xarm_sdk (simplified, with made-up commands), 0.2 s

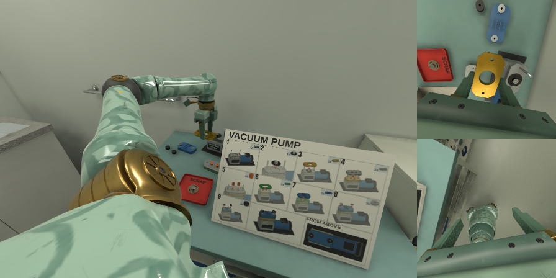R 448 -157 1022, 0 0 -100, 0 -100 0, 110. L 342 637 991, 0 1 -100, 80 59 0, 52. Base. Head 67 33. Camera 117 82 1353, 33 77 -55, 92 -39 0
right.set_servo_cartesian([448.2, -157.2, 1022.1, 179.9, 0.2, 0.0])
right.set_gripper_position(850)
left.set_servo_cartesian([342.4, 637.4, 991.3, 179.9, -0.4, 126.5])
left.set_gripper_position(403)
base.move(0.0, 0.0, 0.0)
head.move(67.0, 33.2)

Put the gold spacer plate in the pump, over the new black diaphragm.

right.set_servo_cartesian([448.3, -157.4, 1022.0, 179.9, 0.2, 0.0])
left.set_servo_cartesian([360.4, 639.5, 1009.7, 179.9, -0.4, 126.1])
left.set_gripper_position(337)
base.move(-0.1, 0.0, 0.0)
